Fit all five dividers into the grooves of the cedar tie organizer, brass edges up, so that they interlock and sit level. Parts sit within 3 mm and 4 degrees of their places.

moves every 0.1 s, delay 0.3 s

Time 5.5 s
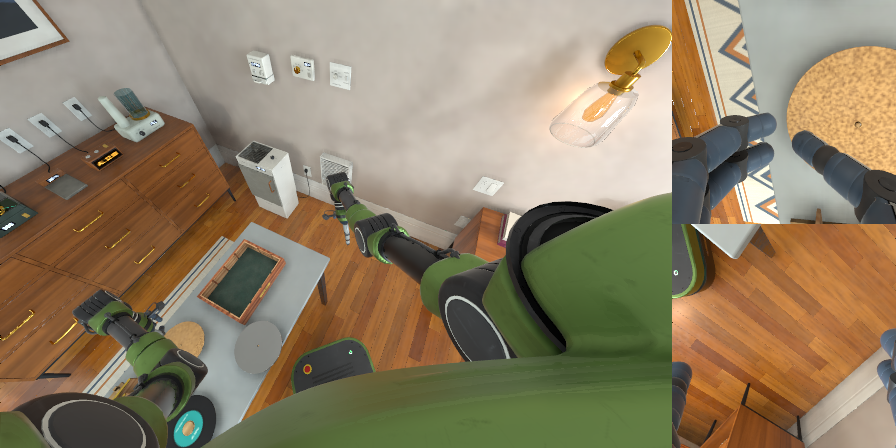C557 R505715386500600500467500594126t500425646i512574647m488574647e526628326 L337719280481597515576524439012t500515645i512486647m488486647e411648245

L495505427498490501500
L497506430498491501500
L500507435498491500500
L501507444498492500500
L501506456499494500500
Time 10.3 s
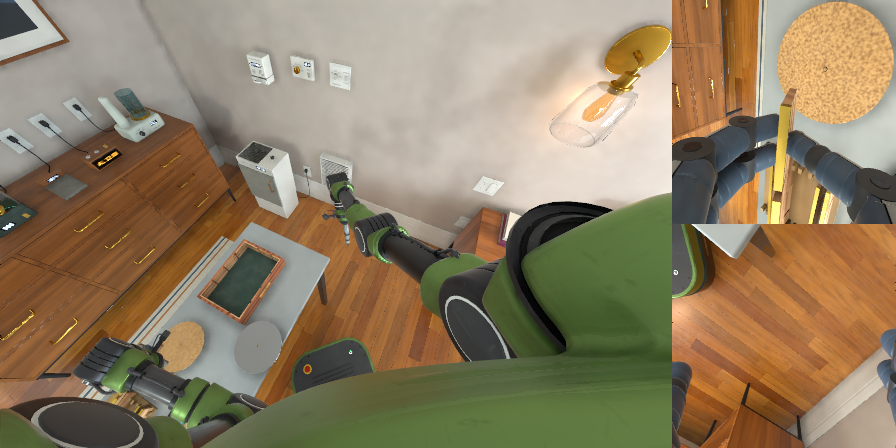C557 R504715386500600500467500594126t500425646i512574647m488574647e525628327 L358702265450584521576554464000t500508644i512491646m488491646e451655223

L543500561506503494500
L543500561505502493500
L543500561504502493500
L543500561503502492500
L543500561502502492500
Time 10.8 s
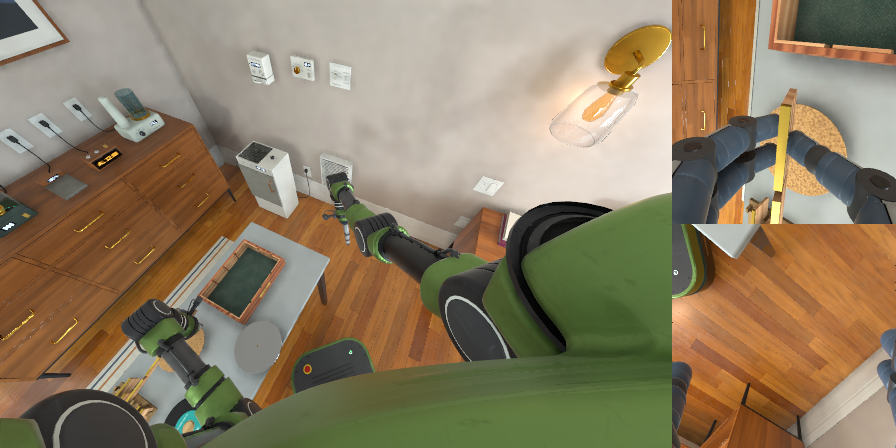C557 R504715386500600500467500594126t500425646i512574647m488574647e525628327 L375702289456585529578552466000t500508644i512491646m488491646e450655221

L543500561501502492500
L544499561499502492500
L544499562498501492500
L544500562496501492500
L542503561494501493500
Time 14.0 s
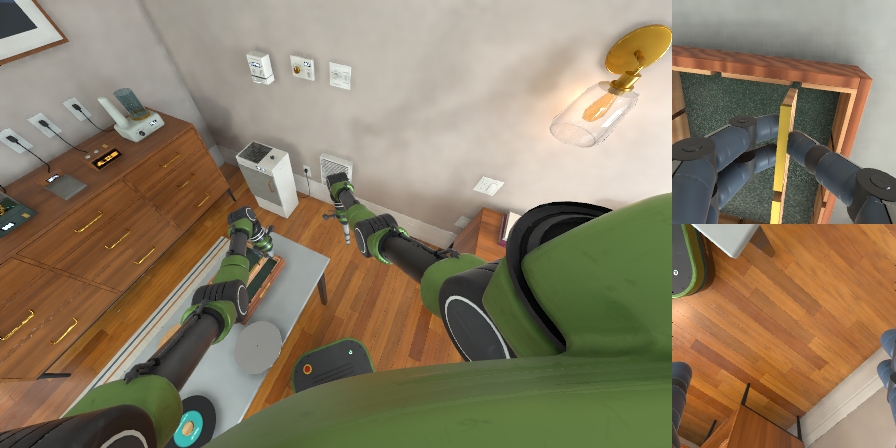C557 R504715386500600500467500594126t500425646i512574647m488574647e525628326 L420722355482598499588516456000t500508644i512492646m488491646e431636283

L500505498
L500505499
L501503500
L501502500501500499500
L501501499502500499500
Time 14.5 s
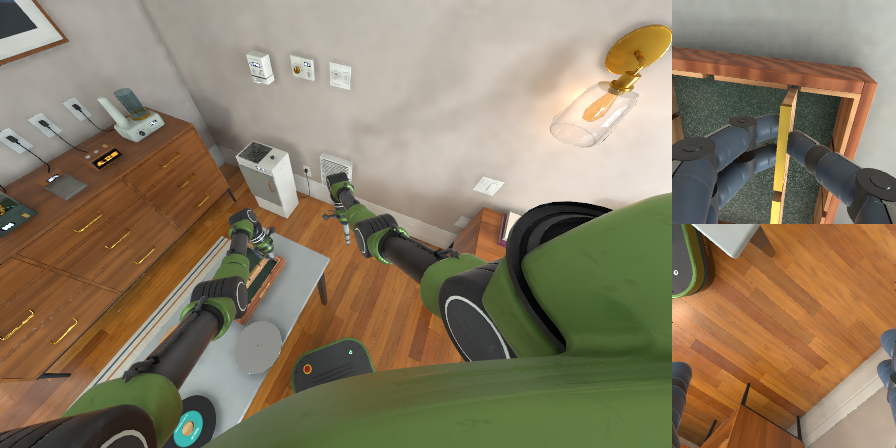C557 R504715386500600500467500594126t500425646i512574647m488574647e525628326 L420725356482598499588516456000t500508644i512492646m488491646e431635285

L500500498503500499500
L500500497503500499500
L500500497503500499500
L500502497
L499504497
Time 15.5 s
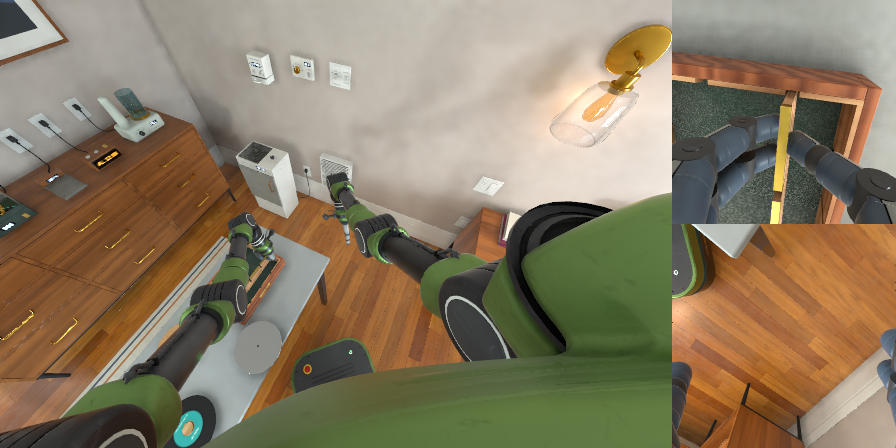C557 R504715386500600500467500594126t500425646i512574647m488574647e525628326 L420729355484599504589516457000t500508644i512492646m488491646e430636283

L500506498
L500506498
L500505498
L500505498
L500505497
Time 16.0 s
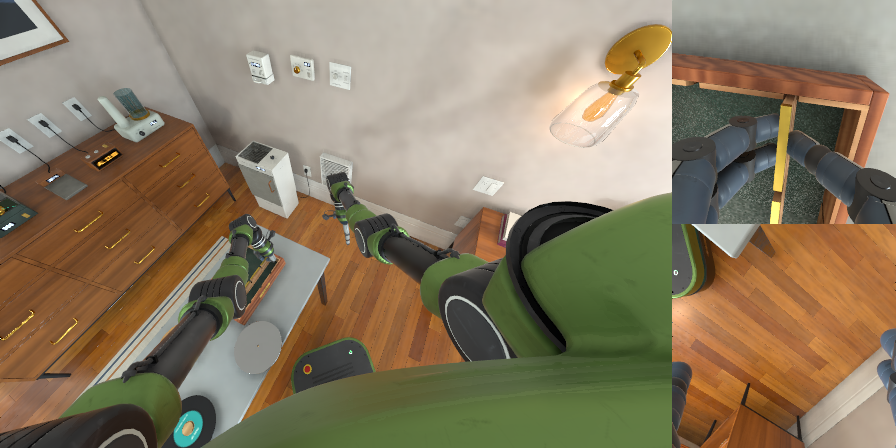C557 R504715386500600500467500594126t500425646i512574647m488574647e525628326 L419731355484599504589516457000t500508644i512492646m488492646e430634285

L500506497
L500506497t500482491i500519491m500519490
L500506497
L500498498
L500498497
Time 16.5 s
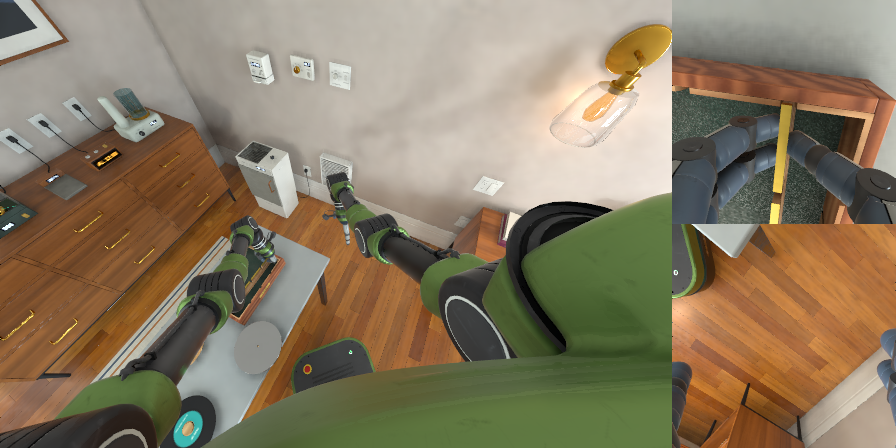C557 R504715386500600500467500594126t500425646i512574647m488574647e525628326 L420734355484599504589516457000t500509644i512492646m488492646e429631288

hold
hold
hold
hold
hold
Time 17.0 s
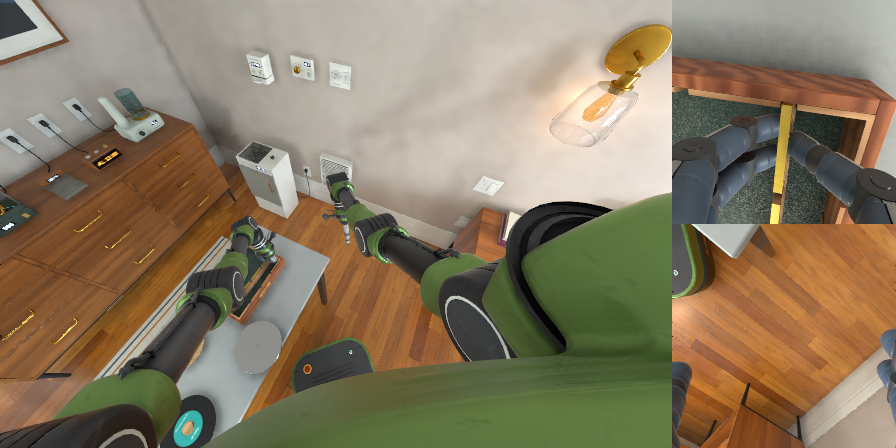C557 R504715386500600500467500594126t500425646i512574647m488574647e525628326 L420734356484599503589516457000t500509644i512492646m488492646e429631289

L500500497
L500501496501500499500
L500502496502500499500
L500503496503500498500
L500504496
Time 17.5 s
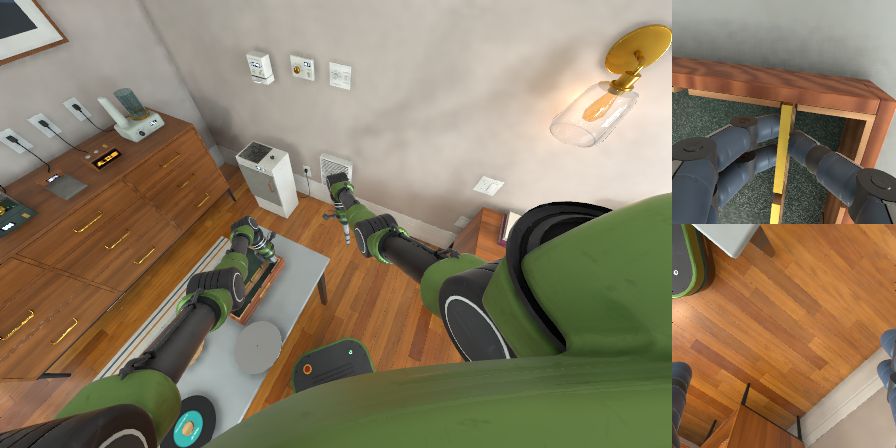C557 R504715386500600500467500594126t500425646i512574647m488574647e525628326 L420734356484599504589516457000t500509644i512492646m488492646e429631289

L499505496502500499500
L500506496502500499500
L500507495502500499500
hold
L499506495501500499500t500479489i500517492m500517493
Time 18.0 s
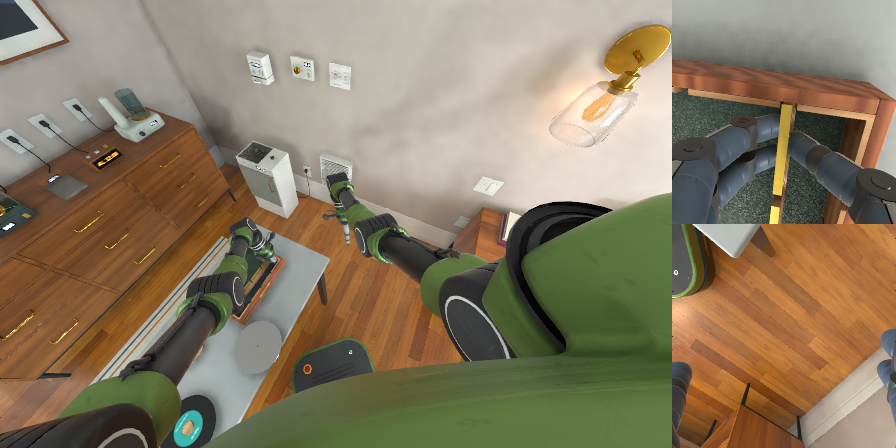C557 R504715386500600500467500594126t500425646i512574647m488574647e525628327 L419734356486599507589516457000t500509644i512492646m488492646e428633287

hold
L499506496
hold
Li500518491m500519491
hold
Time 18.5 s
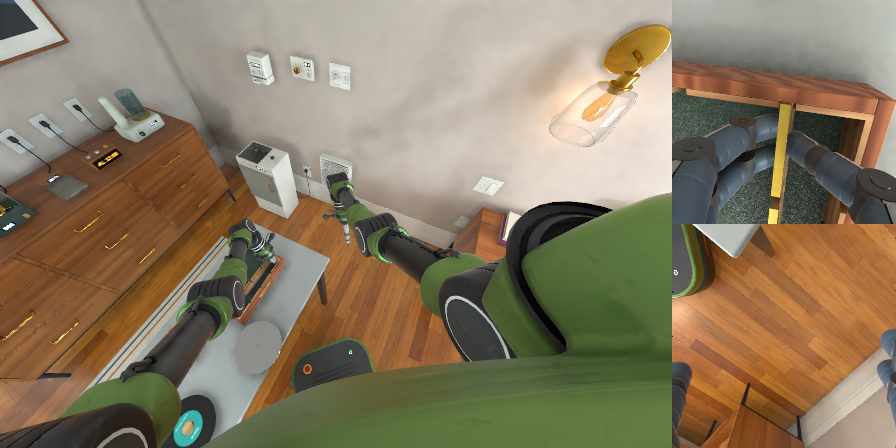C557 R504715386500600500467500594126t500425646i512574647m488574647e525628327 L419735356487599509589516457000t500508643i512491646m488491646e428634285

L499506496
L499507496501500499500
L499508496502500499500
L499509495502500498500
L499509495502500498500
L498510495502500498500
L499510495502500499500
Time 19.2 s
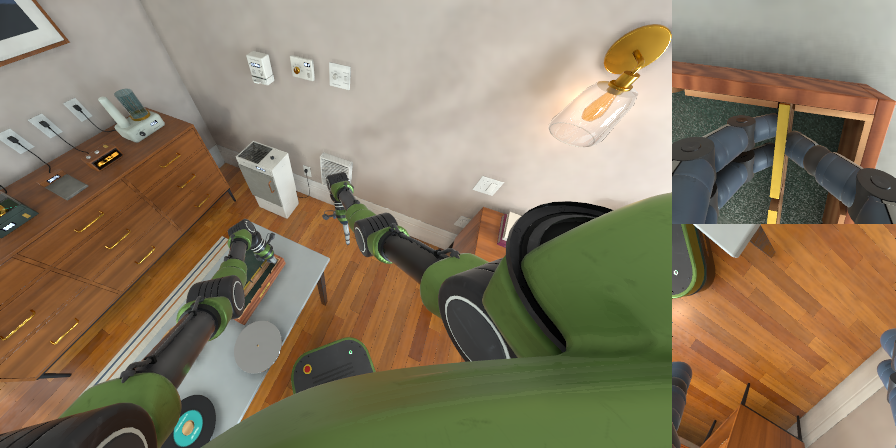C557 R504715386500600500467500594126t500425646i512574647m488574647e525628327 L419735356488599510589516457000t500507643i512491646m488491646e428635285

L499511495502500499500
hold
L499509495501500499500
hold
hold
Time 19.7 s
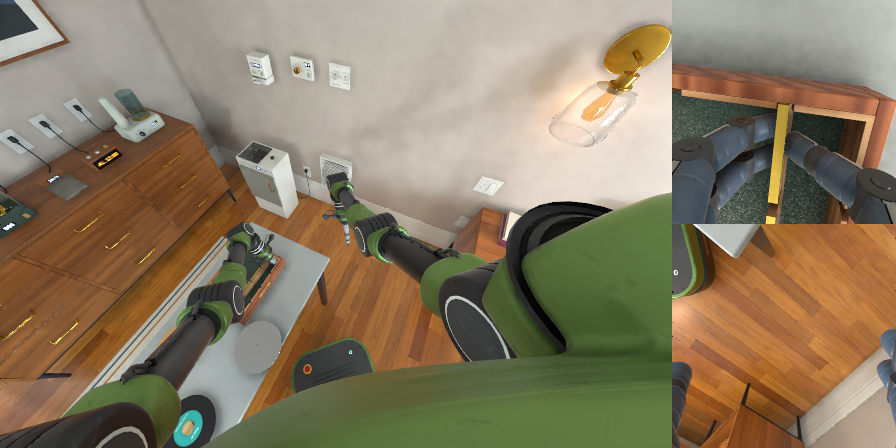C557 R504715387500600500467500594126t500425646i512574647m488574647e524628327 L419736356490598514589516458000t500507643i512490646m488491647e428637282

hold
L499507496
L499505496500500499500
L499502496501500499500
L499500495502500499500
L499498495503500499500
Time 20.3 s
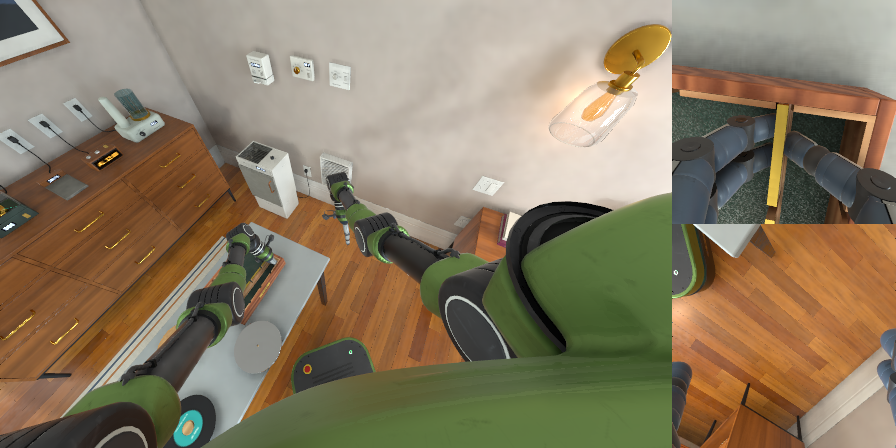C557 R504715386500600500467500594126t500425646i512574647m488574647e524628327 L419736356490598515589515458000t500507643i512490646m488491647e428637282

L499496496503500498500
L500494496
L500493496502500498500
L500492496503500499500
L500493497503500499500
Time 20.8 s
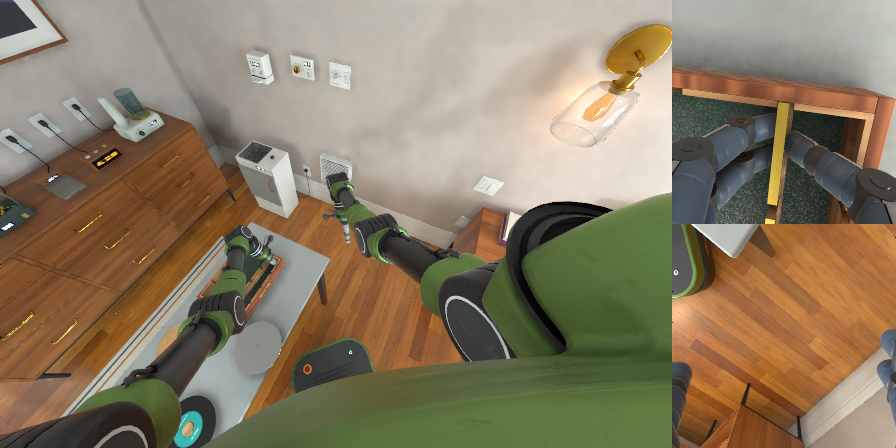C557 R504715386500600500467500594126t500425646i512574647m488574647e525628325 L420736355492598518590515458000t500507643i512490647m488491647e429640276

L500493497503500499500
L500493497503500499500
L500493498
L500493498502500499500
L500493498
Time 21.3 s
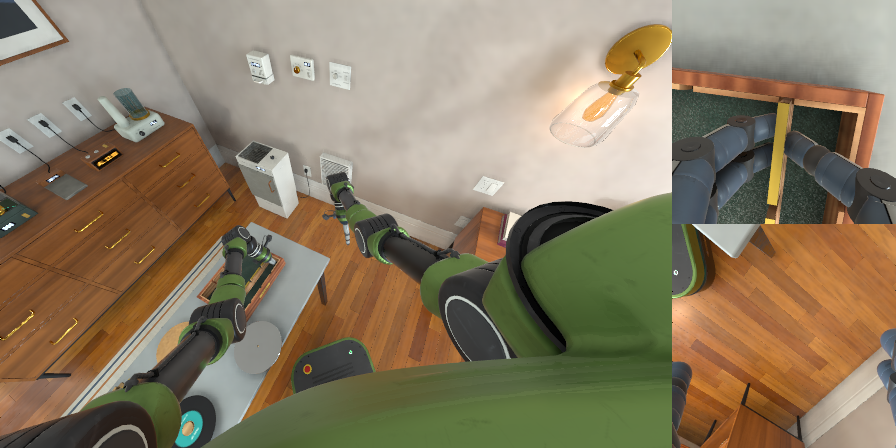C557 R504715386500600500467500594126t500425646i512574647m488574647e525628326 L420733355494597522590515458000t500507643i512490647m488490647e430643273

L500492498
L500492498
L500492499
L500492499
L500492499
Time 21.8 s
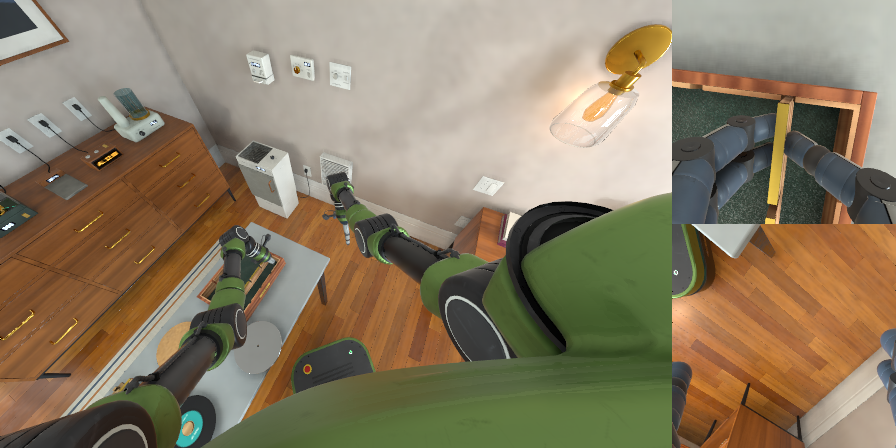C557 R504715386500600500467500594126t500425646i512574647m488574647e525628326 L420730355494597524590515459000t500507643i512490647m488490647e430644270

L500492499
L500493499
L500493499
L500493499
L500492499
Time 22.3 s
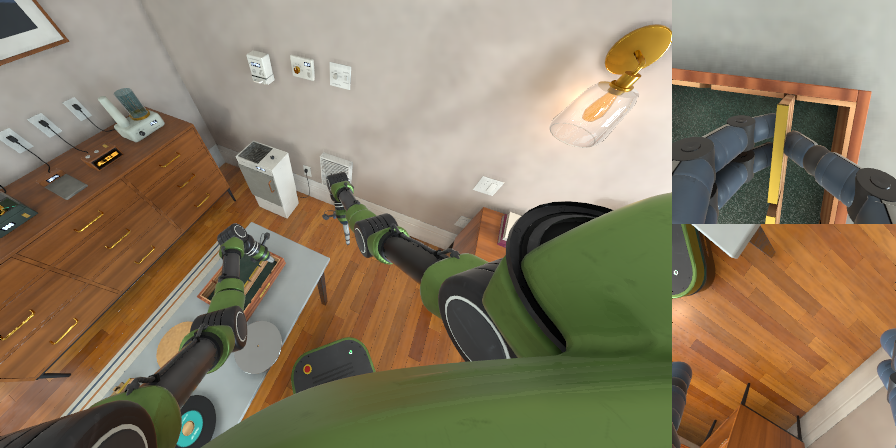C557 R504715386500600500467500594126t500425646i512574647m488574647e525628326 L420727355495597524590515459000t500507643i512490647m488490647e431645269

L501492499
L501493499
L501495499498500501500
L501497500497500501500
L501498501496500502500
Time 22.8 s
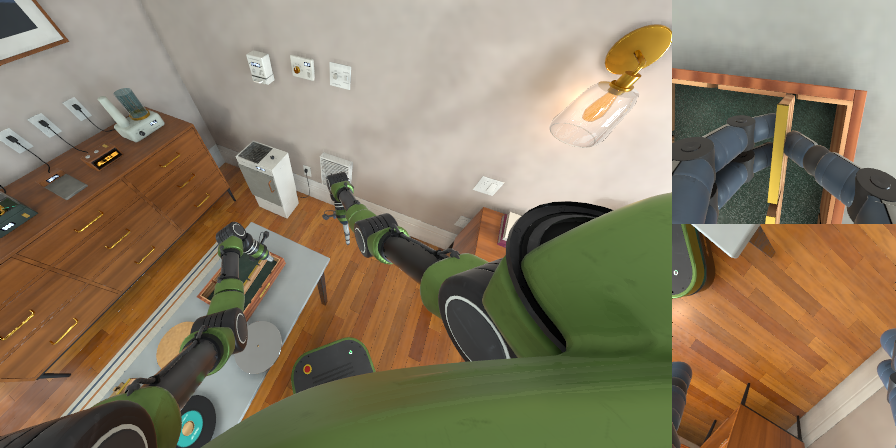C557 R504715386500600500467500594126t500425646i512574647m488574647e525628326 L420724355495597524590515459000t500507643i512490647m488490647e431645268

hold
L500499499498500501500
L500499499
hold
hold
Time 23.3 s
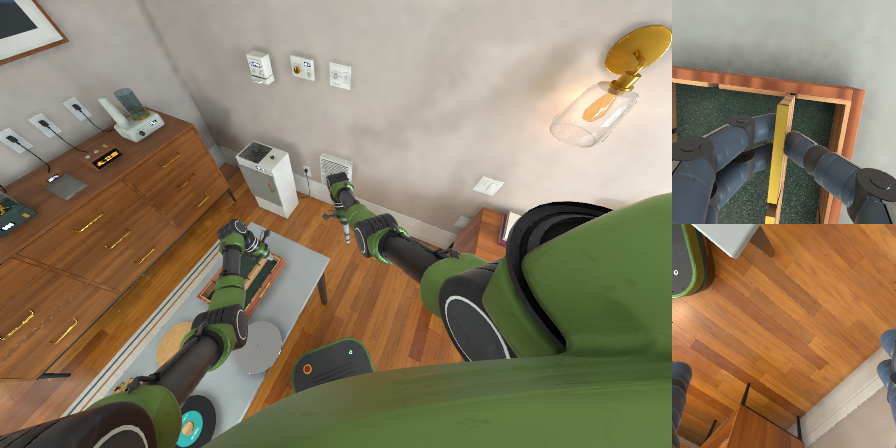C557 R504715386500600500467500594126t500425646i512574647m488574647e525628326 L420723355493598520590515458000t500507643i512490647m488490647e431644270

hold
L501497501499500502500
L502495502497499503500
L503495503497499503500
L502499501
L501503500
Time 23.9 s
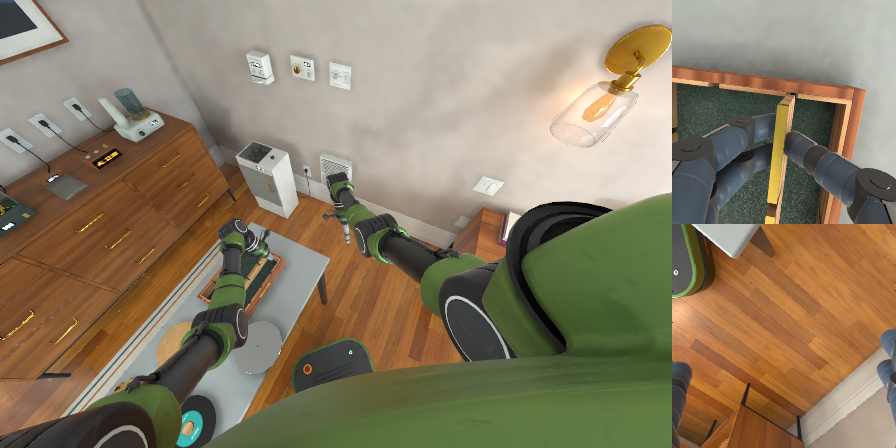C557 R504715386500600500467500594126t500425646i512574647m488574647e525628326 L420723355491598519589516458000t500507643i512490647m488490647e431644271

L500505499
L500505499
L500506498
L501506499
L501506499
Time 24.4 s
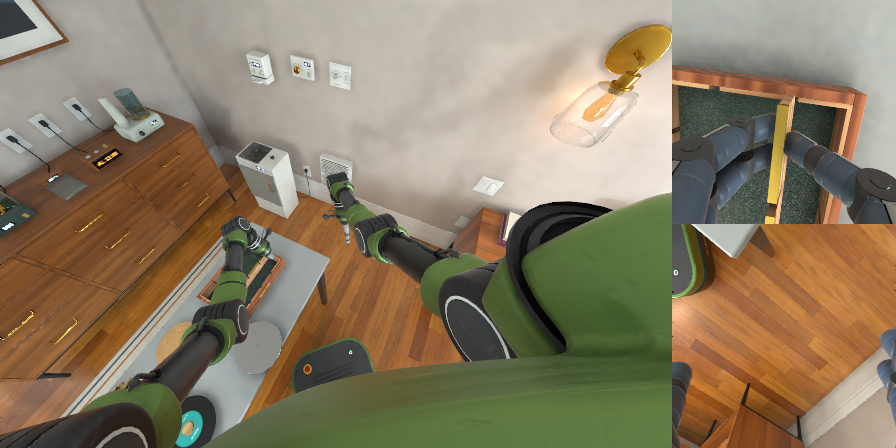C557 R504715386500600500467500594126t500425646i512574647m488574647e525628326 L420724356490598517590516459000t500507643i512490647m488490647e431643272

L501505499
L501504500
L501503501501501499500
L501502501502501499500
L501502501503500499500
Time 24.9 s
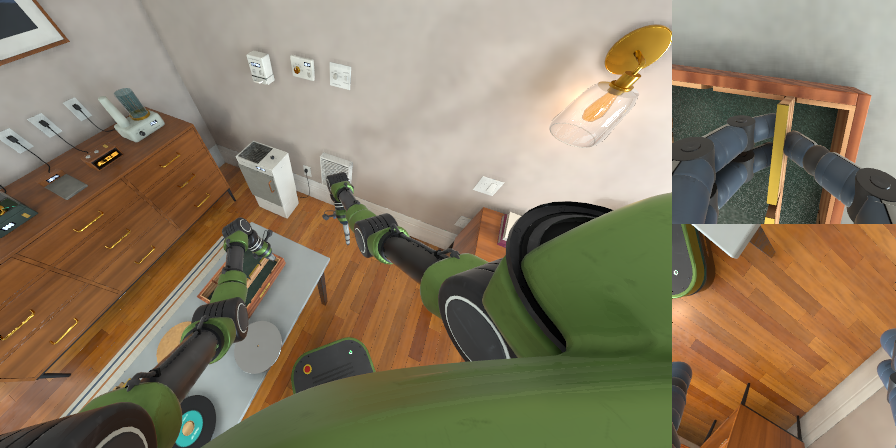C557 R504715386500600500467500594126t500425646i512574647m488574647e525628326 L420726356490598517590516459000t500507643i512490647m488490647e431642274

L501501500503500499500
L501501500503500499500
L501502499
L500504499
L500506500
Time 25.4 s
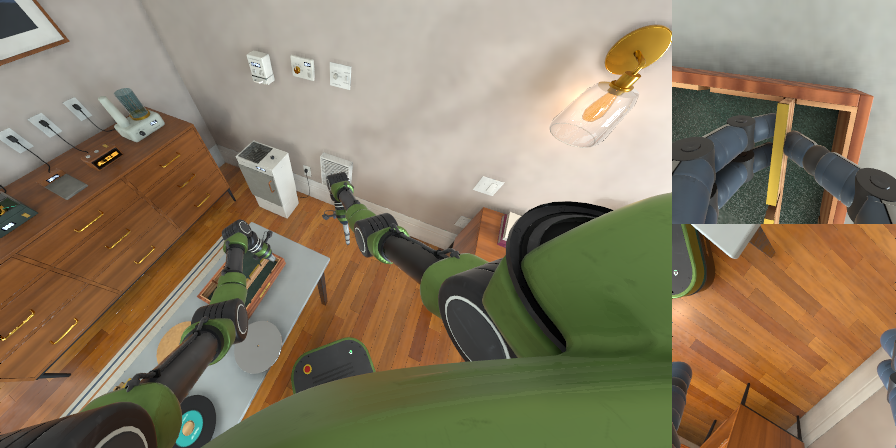C557 R504715386500600500467500594126t500425646i512574647m488574647e525628326 L421728356491598519590516459000t500507643i512490647m488490647e431643273

L501506500
L501506500
L501506500
L501506500
L501506500
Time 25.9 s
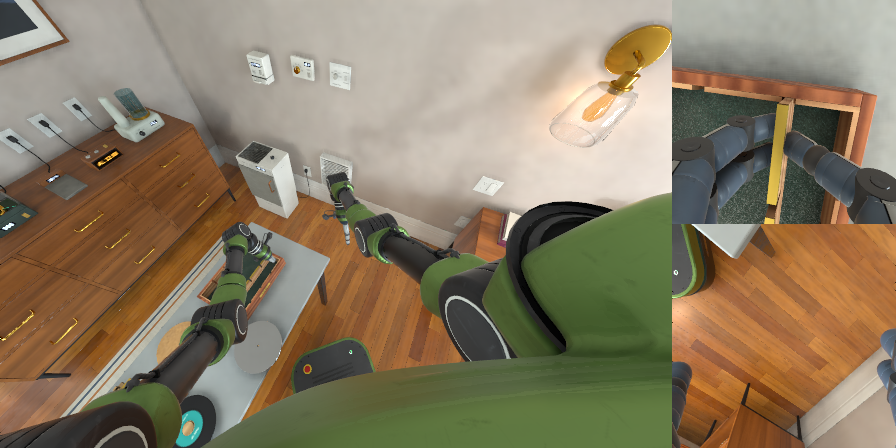C557 R504715386500600500467500594126t500425646i512574647m488574647e525628326 L420730355491598520590516459000t500507643i512490647m488490647e431643273

L501506501
L501506501
L501506500
L501506500
L501506500
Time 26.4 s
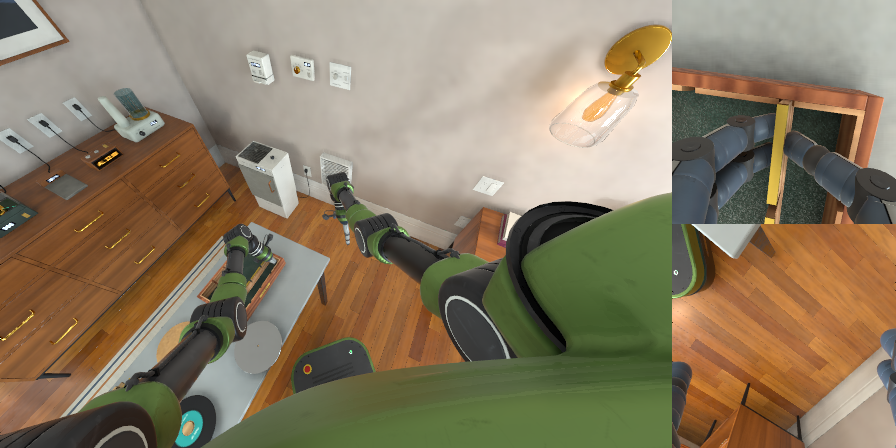C557 R504715386500600500467500594126t500425646i512574647m488574647e525628326 L420733356491598520590517459000t500507643i512490647m488490647e430642274

L501506500
L501505500
L501505500
hold
hold
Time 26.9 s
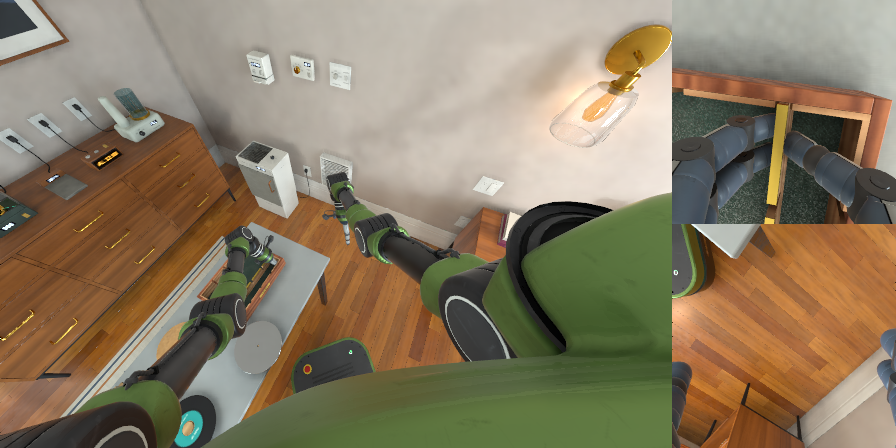C557 R504715386500600500467500594126t500425646i512574647m488574647e525628326 L420736355491598520590517459000t500507643i512490647m488490647e430641276

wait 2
L501499500501500499500
L501499500501500498500
L501499500501500497500
L501499500501500497500
L501499500501500497500
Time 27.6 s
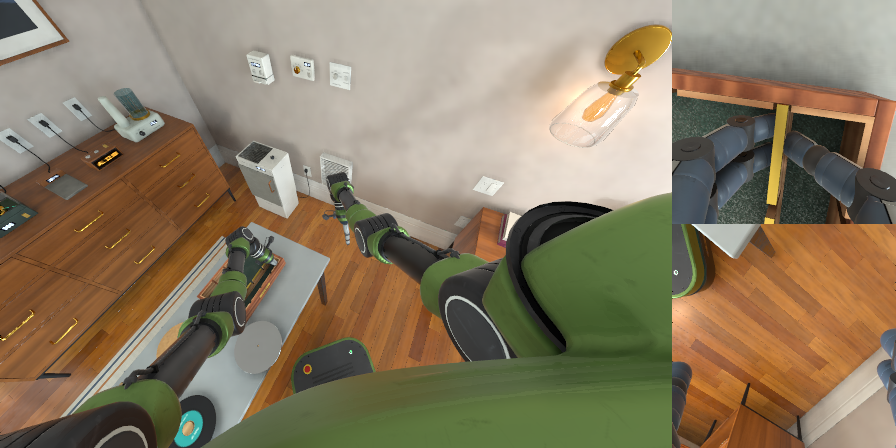C557 R504715386500600500467500594126t500425646i512574647m488574647e525628326 L420737355492598521590516459000t500507643i512490647m488490647e429640276

hold
L501499500502501498500
L502499500502501497500
hold
L502499500501500497500
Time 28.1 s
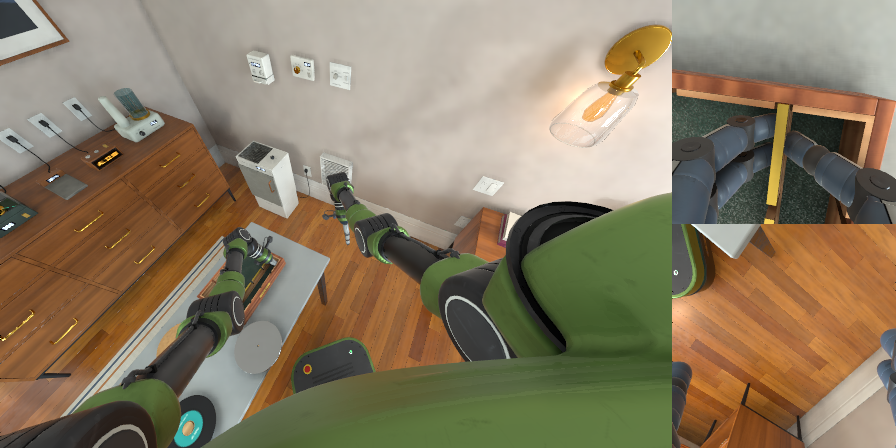C557 R504715386500600500467500594126t500425646i512574647m488574647e525628326 L420737355495598521590514459000t500507643i512490647m488490647e429640277

L502499501501500497500
L502499501502500497500
L502499500502501497500
L502499500502501497500
hold
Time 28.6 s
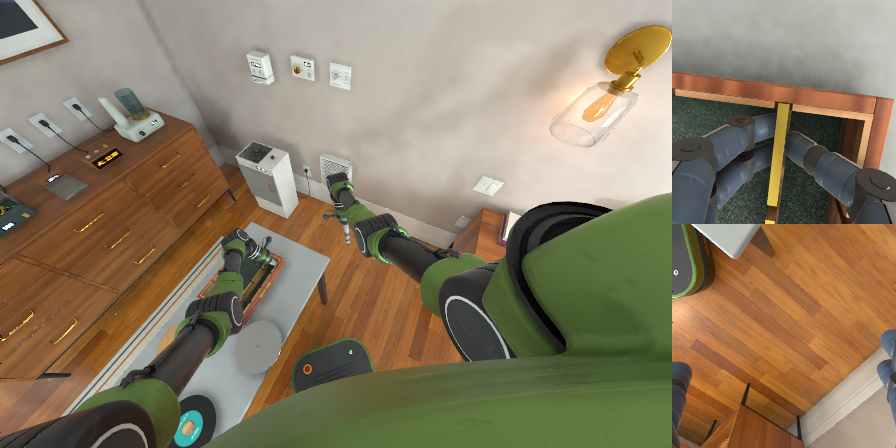C557 R504715386500600500467500594126t500425646i512574647m488574647e525628326 L420737356499597523591511459000t500507643i512490647m488490647e428640277

hold
hold
hold
L502499500501500499500
L502499500502500498500
L502499500503500498500
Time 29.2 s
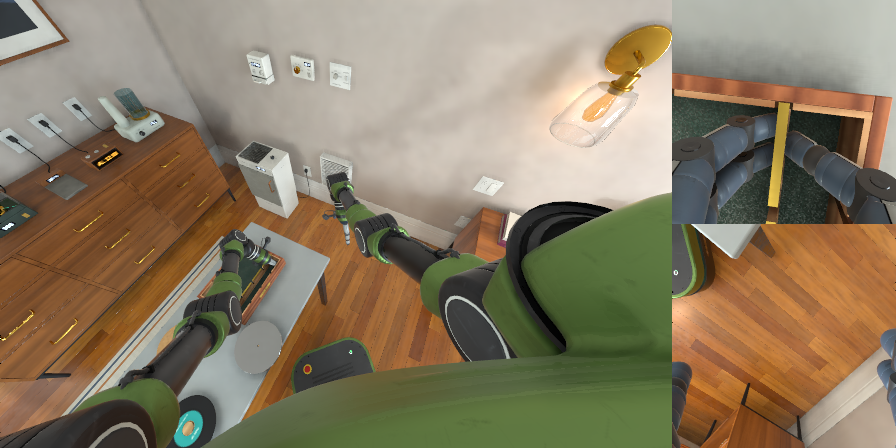C557 R504715386500600500467500594126t500425646i512574647m488574647e525628326 L420737355501597525590509458000t500507643i512490647m488490647e427640277

L502499500503500498500
L502499500503500498500
L502499500503500498500
L502499500504500498500
hold
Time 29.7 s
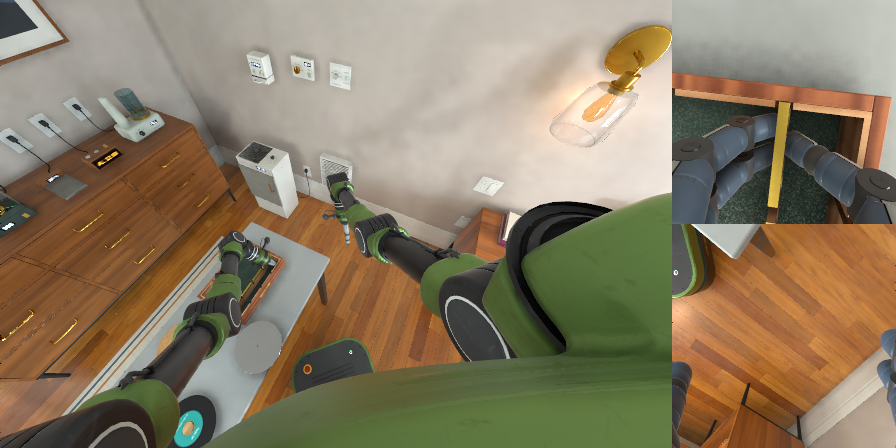C557 R505715386500600500467500594126t500425646i512574647m488574647e526628326 L420737356503596527591509459000t500507643i512490647m488490647e427641275

hold
hold
L502498500501501499500
L502497500502501498500
L502495500
L502493500503500498500
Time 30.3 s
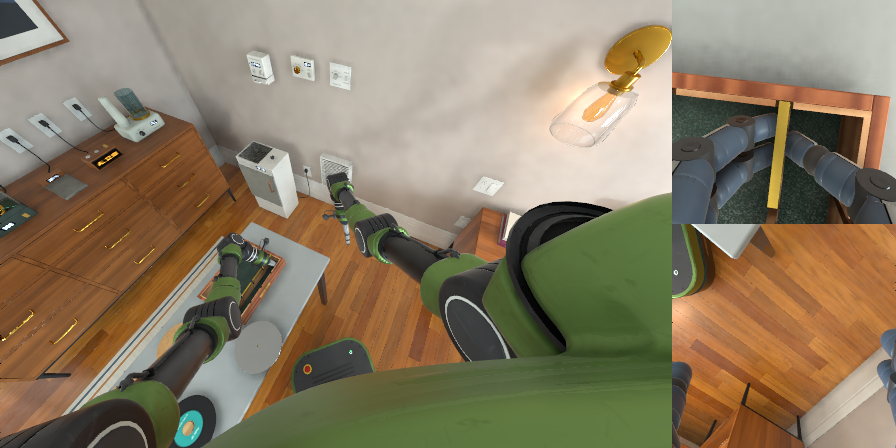C557 R504715386500600500467500594126t500425646i512574647m488574647e526628326 L420737356504595530591509459000t500507643i512490647m488490647e427642274

L502491500503500498500
L502491500503500497500
L502491500
L502491500502500498500
L501491500
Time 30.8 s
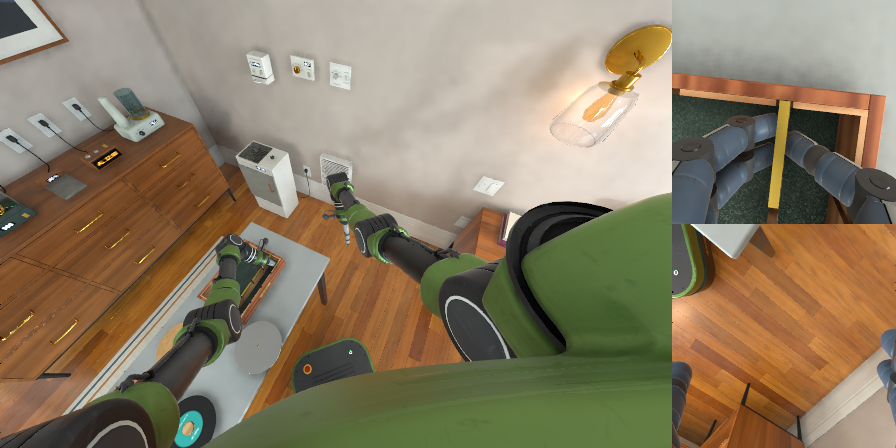C557 R505715386500600500467500594126t500425646i512574647m488574647e526628326 L420736355506595532591508459000t500507643i512490647m488490647e427643271

L501491500
L501491500
L502490500
L501489500
L501489500
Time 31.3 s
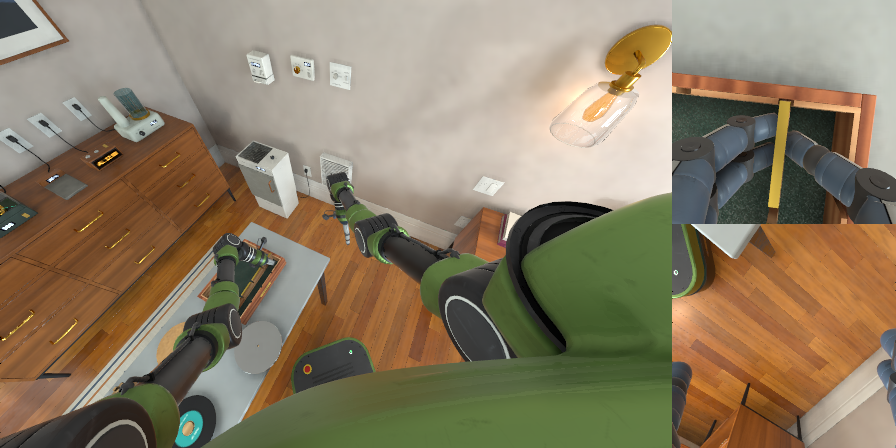C557 R505715386500600500467500594126t500425646i512574647m488574647e526628326 L420733355508594534591507459000t500507644i512490647m488490647e428644269

L501489500
L501490499
L501490499
L501489499
L500488499
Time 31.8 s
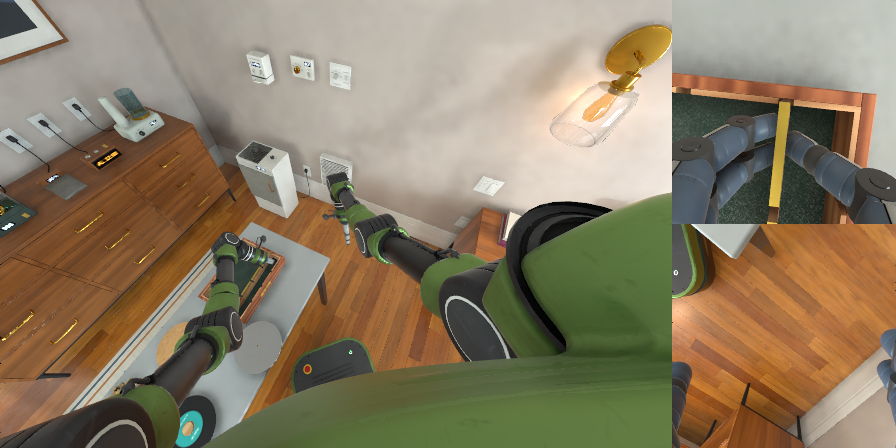C557 R505715386500600500467500594126t500425646i512574647m488574647e526628326 L421730355508594534591507459000t500507644i512490647m488490647e428645267

L500489499
L500490499
L501490499
L501490499
L501498498
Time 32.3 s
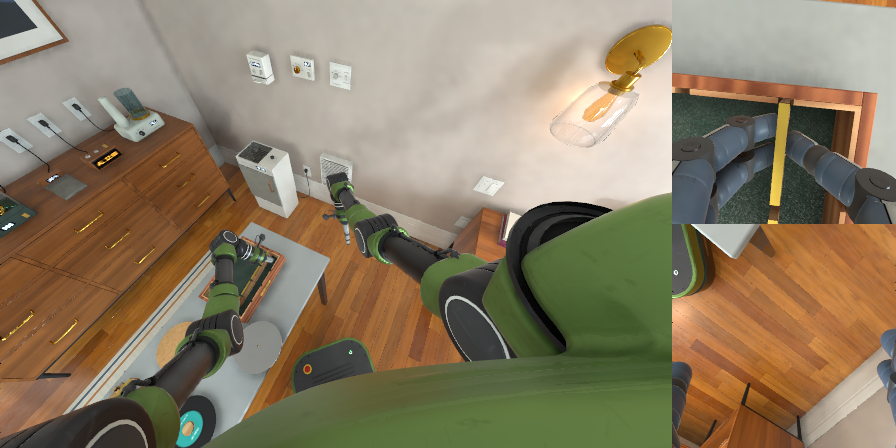C557 R504715386500600500467500594126t500425646i512574647m488574647e526628326 L420726355508594534591507459000t500507644i512490647m488490647e429646266

hold
hold
hold
hold
hold
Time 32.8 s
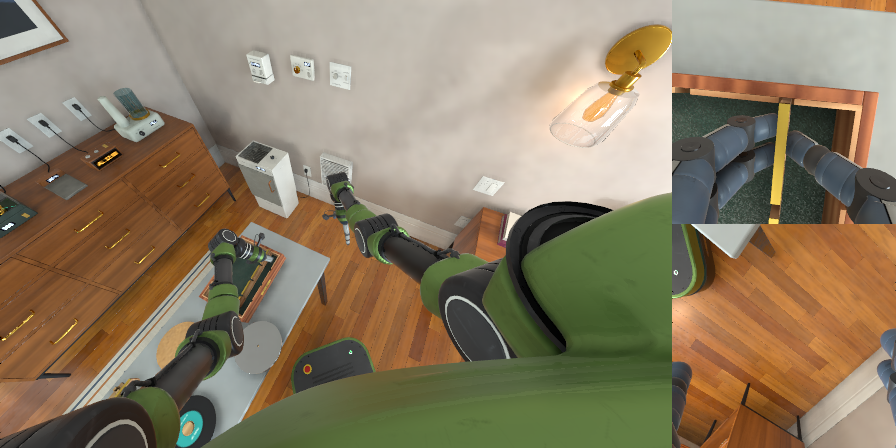C557 R504715386500600500467500594126t500425646i512574647m488574647e525628326 L421725355509594534591507459000t500507644i512490647m488491647e429646265

hold
L500498499
L501500500499500501500
L501502501498500501500
L501503501498500501500
L501503501497500501500t500479488i500518492m500518491
L501503501497500502500
